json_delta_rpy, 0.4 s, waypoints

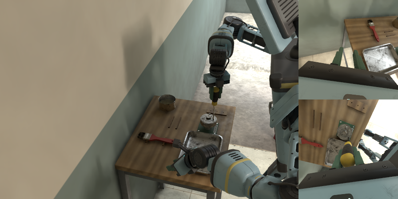R 348 -63 227, 0 0 -100, -85 -53 0, 29. L 438 367 179, 64 -30 -71, -42 -91 1, 31. Base. Camera 209 1133 1053, 30 -76 -57, -94 -33 -7

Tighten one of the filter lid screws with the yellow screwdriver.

{"right": {"position": {"x": 0.0, "y": 0.0, "z": 4.0}, "rotation": {"roll": 0.1, "pitch": 0.0, "yaw": 0.0}, "grip": 0.01}, "left": {"position": {"x": 0.2, "y": -0.1, "z": -0.7}}, "base": {"forward": 0.6, "left": -0.6, "turn_left": 0.0}}
